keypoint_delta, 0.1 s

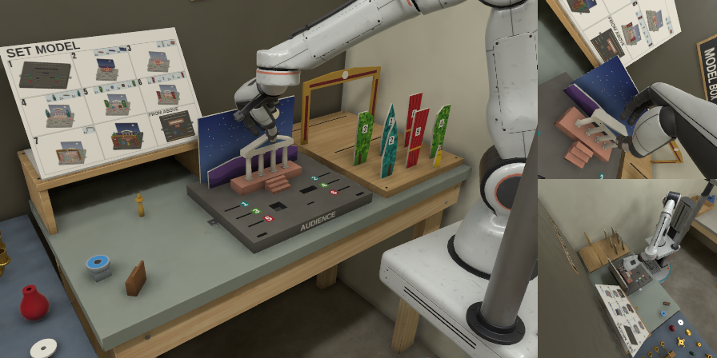R -6 458 1090, 27 89 37, -60 -15 79, 34, tips 21 39 177, 34 94 178, 9 94 178, -14 57 94, -31 56 84. Base. Camera 1436, 0 48 88, 100 -1 0

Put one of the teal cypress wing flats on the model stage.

R521453513499503492494503499t500500500i500500500m500500500r500500499l500500500 B500500500
